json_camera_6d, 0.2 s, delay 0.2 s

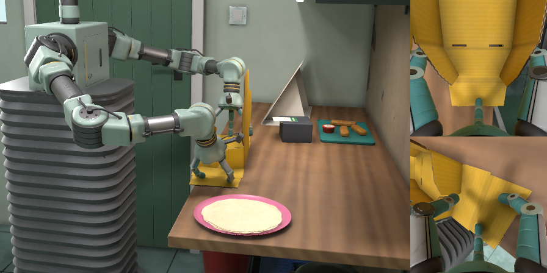R 38 99 1558, 22 60 77, -30 79 -53, 80, tips 0 -48 147, 42 25 147, -41 24 146. L 87 -11 1918, -7 100 -4, -92 -7 -38, 142, tips 0 89 141, 78 -47 140, -73 -42 143. Base. Camera 558, 2 -96 -28
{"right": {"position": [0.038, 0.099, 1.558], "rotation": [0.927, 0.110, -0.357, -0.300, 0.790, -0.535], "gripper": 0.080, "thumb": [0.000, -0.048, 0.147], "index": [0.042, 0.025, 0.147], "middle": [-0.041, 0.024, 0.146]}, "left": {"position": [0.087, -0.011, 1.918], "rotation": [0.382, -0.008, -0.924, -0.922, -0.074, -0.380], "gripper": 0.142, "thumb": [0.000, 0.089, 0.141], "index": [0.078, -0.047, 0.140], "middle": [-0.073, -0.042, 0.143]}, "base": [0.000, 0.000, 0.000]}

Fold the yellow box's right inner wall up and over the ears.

{"right": {"position": [0.037, 0.110, 1.563], "rotation": [0.927, 0.112, -0.358, -0.302, 0.791, -0.532], "gripper": 0.099, "thumb": [0.000, -0.048, 0.147], "index": [0.047, 0.031, 0.147], "middle": [-0.053, 0.040, 0.146]}, "left": {"position": [0.087, -0.006, 1.917], "rotation": [0.379, -0.033, -0.925, -0.923, -0.084, -0.376], "gripper": 0.128, "thumb": [-0.002, 0.076, 0.148], "index": [0.069, -0.038, 0.146], "middle": [-0.059, -0.033, 0.150]}, "base": [0.000, 0.000, 0.000]}
